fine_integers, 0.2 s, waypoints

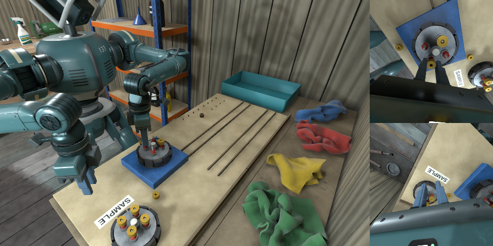R 521 -265 163, 0 -1 -100, -71 71 0, 22. L 449 -33 124, 0 -1 -100, 82 -58 0, 21. Base. Camera 917 -359 567, -54 63 -56, 76 65 -1
52069,-26546,16260,11958,-28983,54,2204,44949,-3304,12427,27817,14422,-149,2094,0,0,0

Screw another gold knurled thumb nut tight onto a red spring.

52070,-26555,16261,11958,-28981,50,2204,44915,-3398,12227,30627,6456,-83,40,3,8,0
